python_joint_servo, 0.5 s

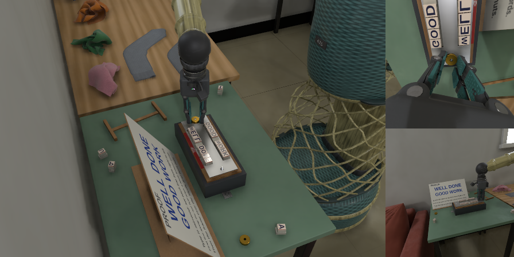R joints 108 18 72 99 106 76 8, 697 102 86, 1 0 -100, 93 -36 0, 25. Torso joints 487. Camera 973 863 822, -24 -67 -70, -94 35 -2
arm.servo_j([1.891, 0.308, 1.264, 1.729, 1.842, 1.323, 0.139])
arm.gripper.move(0.025)
torso.move(0.487)

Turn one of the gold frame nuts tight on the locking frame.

arm.servo_j([1.963, 0.273, 1.180, 1.738, 1.908, 1.247, 1.018])
arm.gripper.move(0.018)
